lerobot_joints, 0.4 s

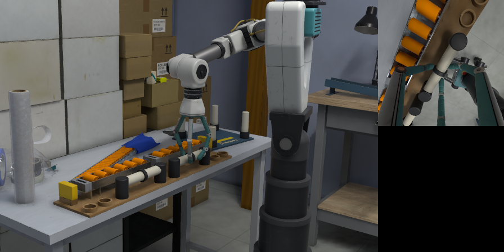R joints 78 58 -100 122 -109 76 83, 355 -186 802, 0 0 -100, -96 26 -1, 43, tips 0 -28 200, 24 15 199, -23 15 199. Torso joints 366. Base. Camera -218 1335 1307, 35 -91 -24, -93 -36 2
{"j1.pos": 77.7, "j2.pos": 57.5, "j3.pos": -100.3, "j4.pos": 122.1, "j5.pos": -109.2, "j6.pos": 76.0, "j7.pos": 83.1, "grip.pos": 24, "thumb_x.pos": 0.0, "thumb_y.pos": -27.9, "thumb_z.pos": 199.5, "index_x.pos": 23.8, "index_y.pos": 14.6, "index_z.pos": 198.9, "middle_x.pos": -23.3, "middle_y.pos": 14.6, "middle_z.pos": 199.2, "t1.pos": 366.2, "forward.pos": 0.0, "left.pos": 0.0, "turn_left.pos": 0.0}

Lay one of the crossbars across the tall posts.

{"j1.pos": 77.8, "j2.pos": 57.5, "j3.pos": -100.3, "j4.pos": 122.1, "j5.pos": -109.2, "j6.pos": 76.0, "j7.pos": 83.1, "grip.pos": 12, "thumb_x.pos": 0.0, "thumb_y.pos": -15.2, "thumb_z.pos": 196.2, "index_x.pos": 11.0, "index_y.pos": 6.2, "index_z.pos": 195.4, "middle_x.pos": -9.8, "middle_y.pos": 6.2, "middle_z.pos": 194.8, "t1.pos": 366.2, "forward.pos": 0.0, "left.pos": -0.1, "turn_left.pos": 0.0}
